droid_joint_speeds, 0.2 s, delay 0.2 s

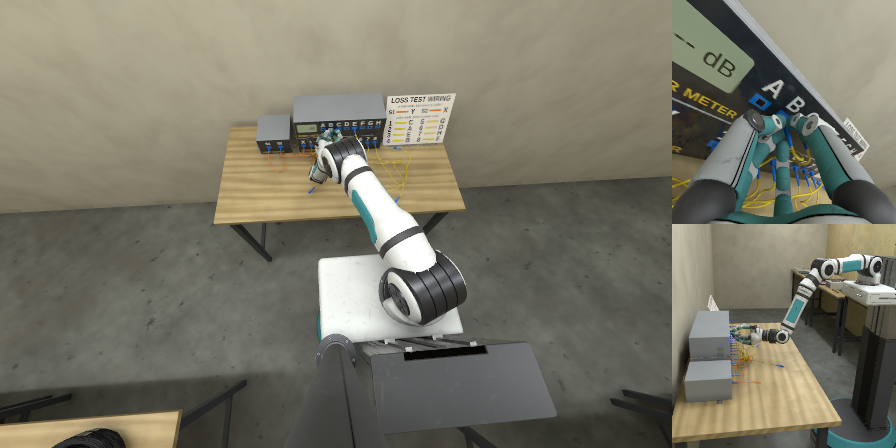R joints -21 85 66 -139 67 -101, 847 143 149, 96 -28 0, -28 -95 -14, 27, tips 0 -9 145, 11 2 147, 17 22 141, -18 21 141, -7 3 146. Torso joints 867. Base. Camera 2 184 950, 41 -3 -91, -8 -100 0

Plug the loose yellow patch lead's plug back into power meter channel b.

[0.00, 0.00, 0.00, 0.00, 0.00, 0.00, 0.78, 0.000, 0.007, 0.005, 0.000, 0.000, 0.000, 0.000, 0.000, 0.000, 0.000, 0.000, 0.000, 0.000, 0.000, 0.000, 0.000, 0.000, 0.000, 0.00]
